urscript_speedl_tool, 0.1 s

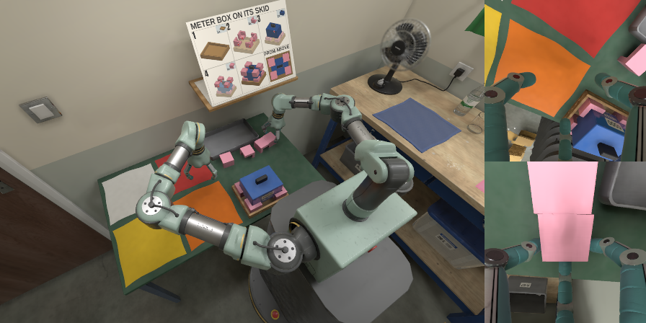R 178 950 877, -1 100 2, -12 -2 99, 43, tips 0 -42 146, 36 21 146, -5 2 145. L -170 814 540, 1 100 0, 1 0 100, 89, tips 0 53 146, 46 -26 147, -45 -26 147. Base. Camera 993, 0 81 59, 100 0 0

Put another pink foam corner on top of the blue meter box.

speedl(in_tool([0.000, 0.000, 0.000, 0.00, 0.00, 0.00]), a=5) # right
rq_move(207) # right
set_thumb([0.000, 0.000, 0.000]) # right
set_index([0.000, 0.000, 0.000]) # right
set_middle([0.000, 0.000, 0.000]) # right
speedl(in_tool([0.000, 0.000, 0.000, 0.00, 0.00, 0.00]), a=5) # left
rq_move(94) # left
set_thumb([0.000, 0.000, 0.000]) # left
set_index([0.000, 0.000, 0.000]) # left
set_middle([0.000, 0.000, 0.000]) # left
set_base([0.000, 0.000, 0.00])
